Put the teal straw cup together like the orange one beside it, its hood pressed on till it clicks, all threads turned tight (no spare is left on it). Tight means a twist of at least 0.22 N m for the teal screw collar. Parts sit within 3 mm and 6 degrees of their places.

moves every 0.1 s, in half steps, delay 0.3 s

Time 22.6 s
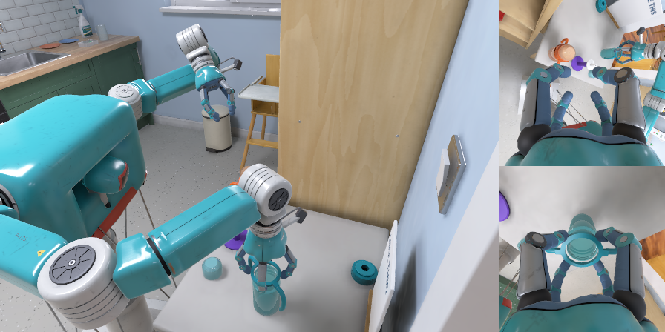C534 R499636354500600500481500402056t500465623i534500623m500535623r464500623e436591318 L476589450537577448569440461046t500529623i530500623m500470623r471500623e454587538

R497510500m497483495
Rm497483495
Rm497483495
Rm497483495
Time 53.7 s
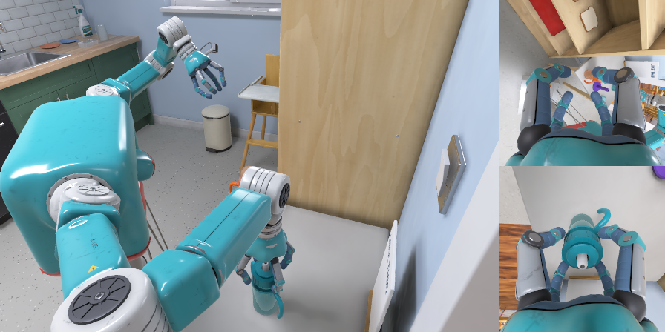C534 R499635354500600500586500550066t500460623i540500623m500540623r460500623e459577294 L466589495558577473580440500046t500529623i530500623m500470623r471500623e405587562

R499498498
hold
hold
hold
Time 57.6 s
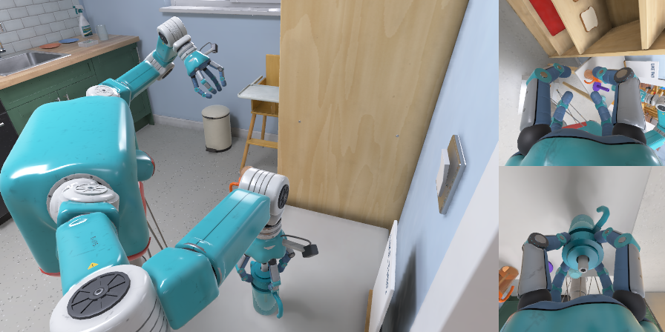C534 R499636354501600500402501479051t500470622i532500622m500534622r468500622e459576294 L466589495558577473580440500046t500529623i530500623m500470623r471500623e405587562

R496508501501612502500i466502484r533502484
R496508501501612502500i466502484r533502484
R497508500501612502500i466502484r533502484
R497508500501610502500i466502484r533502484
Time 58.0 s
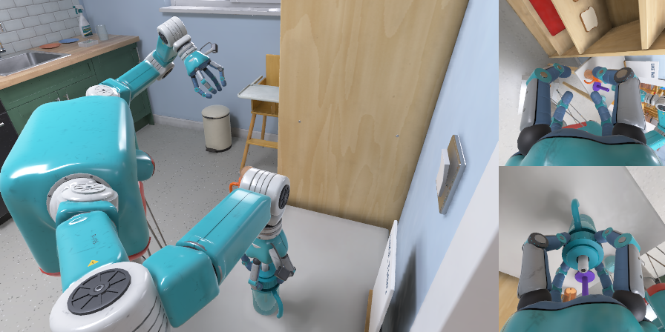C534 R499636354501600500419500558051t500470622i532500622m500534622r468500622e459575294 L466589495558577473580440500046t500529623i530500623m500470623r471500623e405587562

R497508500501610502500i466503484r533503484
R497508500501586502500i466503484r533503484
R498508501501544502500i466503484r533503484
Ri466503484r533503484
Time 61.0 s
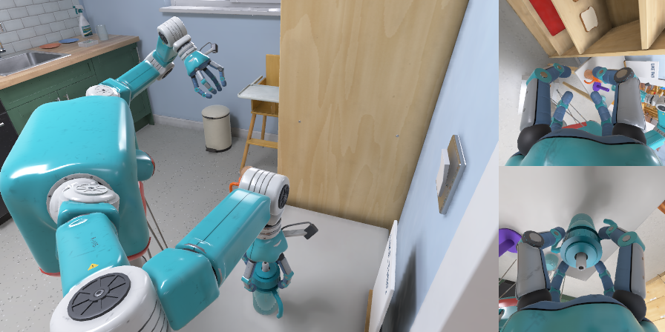C534 R499636354500600500444500417067t500460623i540500623m500540623r460500623e459576294 L466589495558577473580440500046t500529623i530500623m500470623r471500623e405587562

R498496501500390500500
R500498500500392500500
R499500498500392500500
R499498498500390500500
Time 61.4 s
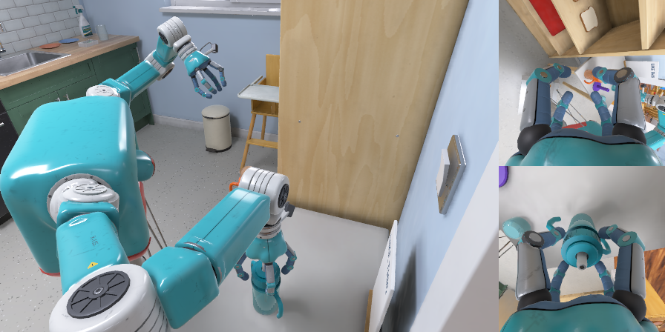C534 R499635354500600500524500403067t500460623i540500623m500540623r460500623e459576294 L466589495558577473580440500046t500529623i530500623m500470623r471500623e405587562

R497498500500390500500
R498498501500390500500
R500498500499390498500
R499498498499390498500
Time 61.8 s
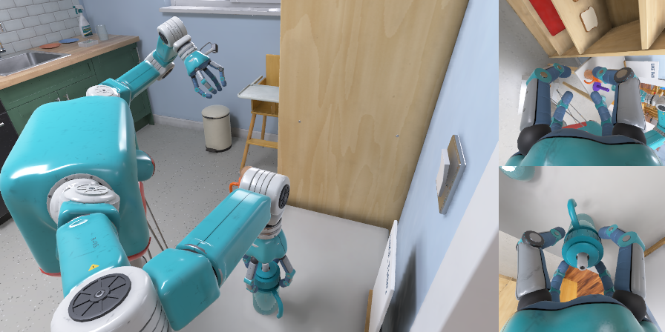C534 R499636354500600500587500451067t500460623i540500623m500540623r460500623e459576294 L466589495558577473580440500046t500529623i530500623m500470623r471500623e405587562

R497496500500390500500e500498500
R498496501500390500500
R500498500500416500500
R500500500500460500500
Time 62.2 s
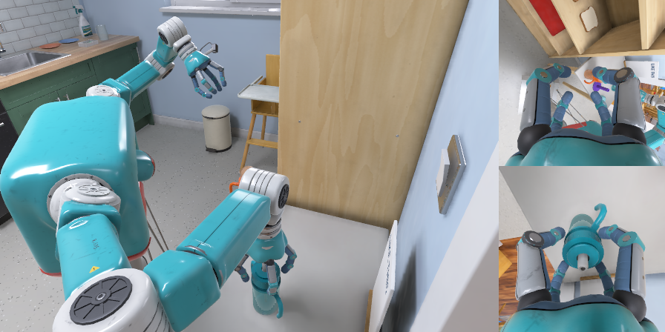C534 R499636354500600500595500531067t500460623i540500623m500540623r460500623e459577294 L466589495558577473580440500046t500529623i530500623m500470623r471500623e405587562

R499498498
hold
R497496500500500500500
hold
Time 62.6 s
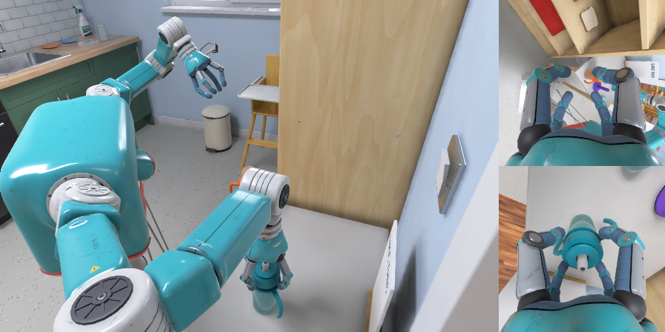C534 R499636354500600500569500572067t500460623i540500623m500540623r460500623e459577294 L466589495558577473580440500046t500529623i530500623m500470623r471500623e404587562

R500498500t500505500i495500500m500495501r505500500
hold
Rt500506500i495500500r505500500
Rt500506500i494500500m500495500r505500500
Rt500506500i494500500m500494500r506500500
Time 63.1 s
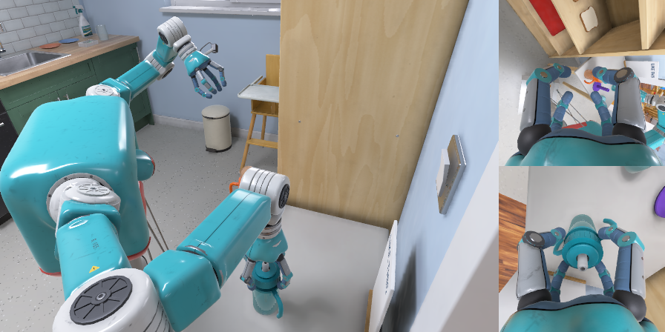C534 R499636354500600500569500572063t500462624i538500624m500539623r461500623e459577294 L466589495558577473580440500046t500529623i530500623m500470623r471500623e404587562

Rt500506500i494500500m500497500r506500500
Rt500506498i492500498m500492498r507500498
Rt500515494i478500492m500478492r521500492
Rt500524489i466500483m500466484r533500484
Rt500526488i464500481m500463482r536500482
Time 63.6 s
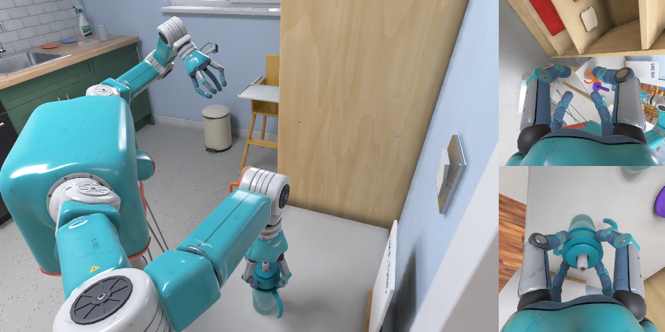C534 R499636354500600500569500572053t500468624i533500624m500535624r467500624e459577294 L466589495558577473580440500046t500529623i530500623m500470623r471500623e404587562

R497502500r535500482
R497512500
R497514500500524500500
R499514498501568502500
R499514498501600502500
R499514498500610503500e501498502
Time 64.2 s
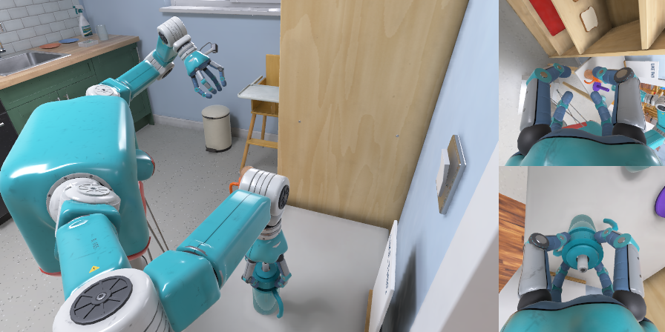C534 R499636354500600500569500572050t500470623i532500623m500533623r468500623e459577294 L466589495558577473580440500046t500529623i530500623m500470623r471500623e404586562

R499514498500610503500
R499514498501610502500
R499514498501612502500
R499512496500612503500
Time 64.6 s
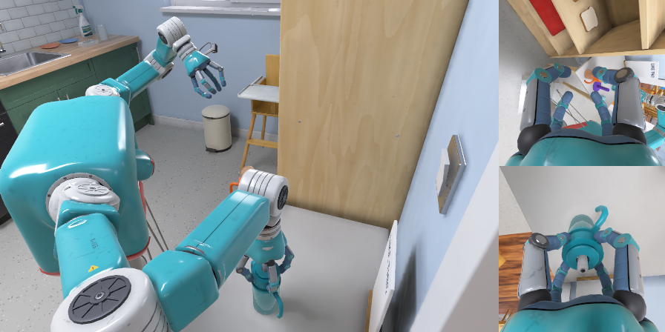C534 R499636354500600500599500517050t500470623i532500623m500533623r468500622e459577294 L466589495558577473580440500046t500529623i530500623m500470623r471500623e405587562

R499512496500612503500
R498512497501612502500
R498512497500612500500
R498512497500612503500
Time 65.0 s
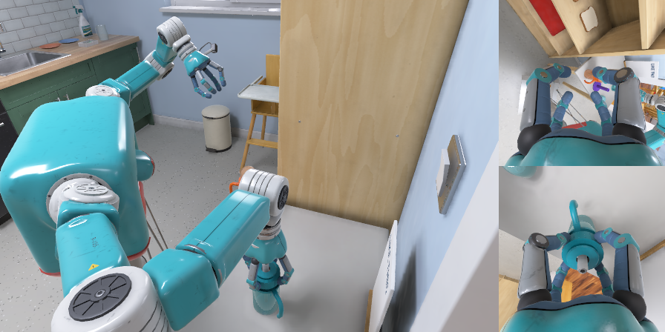C534 R499636354500600500579500439050t500470623i532500623m500533623r468500622e459577294 L466589495558577473580440500046t500529623i530500623m500470623r471500623e405587562

R499512496500612503500e501496502
R496512495500610503500
R496512495501610502500
R496512495501612502500
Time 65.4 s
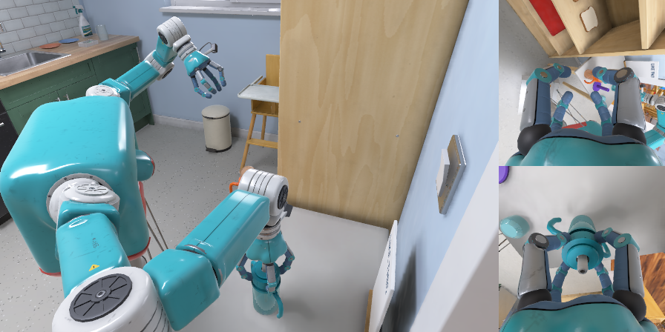C534 R499636354501600500508500400050t500470623i532500623m500533623r468500622e459577294 L466589495558577473580440500046t500529623i530500623m500470623r471500623e405587562

R496512495500612503500
R496512498500612503500
R496512498500612503500
R495510496501610502500
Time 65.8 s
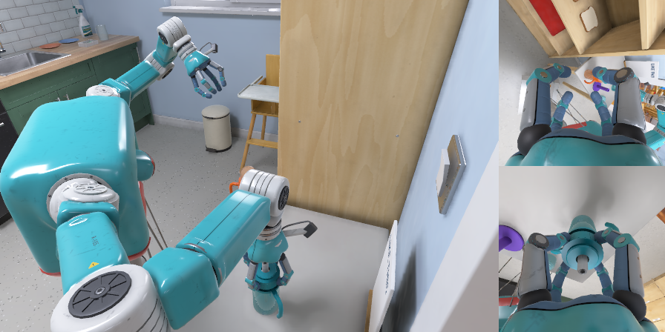C534 R499637354501600501433501426050t500470623i532500623m500533623r468500622e459576294 L466589495558577473580440500046t500529623i530500623m500470623r471500623e405587562

R496510498501610502500
R496510498500612503500
R494510499500612503500
R494510499501612502500e498492501
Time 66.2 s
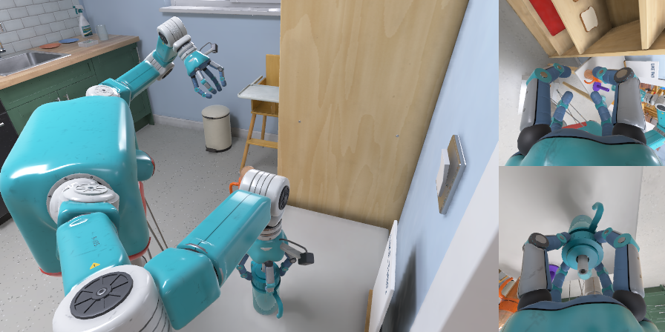C534 R499637354501600500400501499050t500470623i532500623m500533623r468500622e459576294 L466589495558577473580440500046t500529623i530500623m500470623r471500623e405587562

R496510498501610502500e498492501
R497510500501610502500
R497510500501612502500
R497510500501612502500
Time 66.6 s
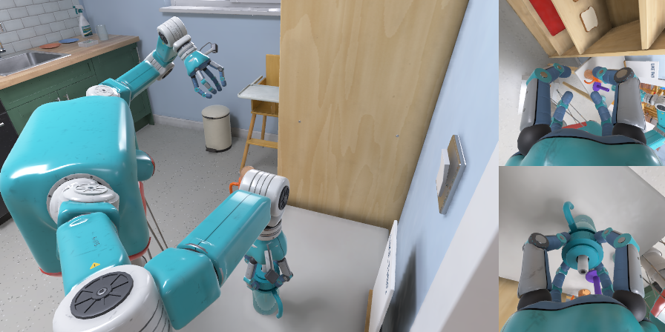C534 R499637354501600500432500573050t500470623i532500623m500533623r468500622e459576294 L466589495558577473580440500046t500529623i530500623m500470623r471500623e405587562

R497510500501586502500
R497508500501542502500
hold
R497508500500502500500
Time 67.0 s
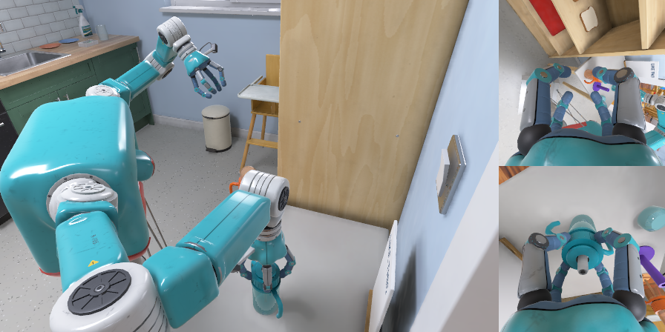C534 R499637354500600500508500600050t500470623i532500623m500533623r468500622e459575294 L466589495558577473580440500046t500529623i530500623m500470623r471500623e405587562

hold
hold
R497506500t500513496i481500494m500481494r519500494
R497504500t500501500i499500500m500499500r501500500
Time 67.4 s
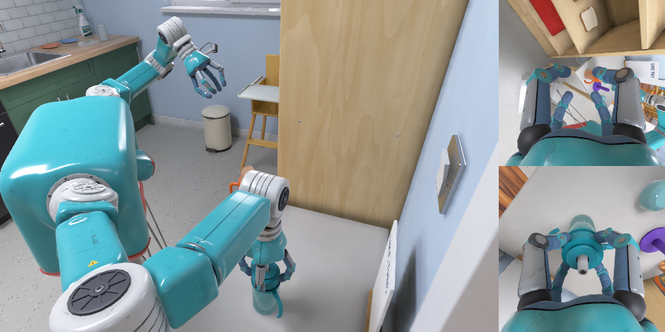C534 R499637354500600500526500597050t500470623i532500623m500533623r468500622e459575294 L466589495558577473580440500046t500529623i530500623m500470623r471500623e405587562

R497500500t500499500i501500500m500501500r499500500
R497498500t500497500i502500500m500502500r498500500
R499498498500498500500t500497500i503500500m500503500r497500500
R499496498500492500500t500493500i506500500m500506500r494500500
R499496498500456500500r494500500
R498496501500418500500m500503500r496500500
R498498501499402498500
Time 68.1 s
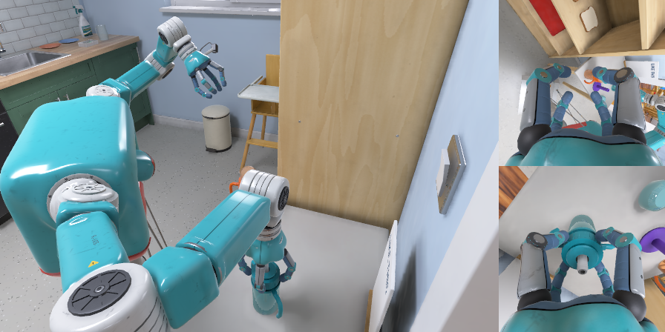C534 R499637354500600500525500597057t500466623i535500623m500536623r465500623e459575294 L466589495558577473580440500046t500529623i530500623m500470623r471500623e405587562

R500498500499400498500
R499496498500398500500
R497498500500398500500
R497498500499400498500
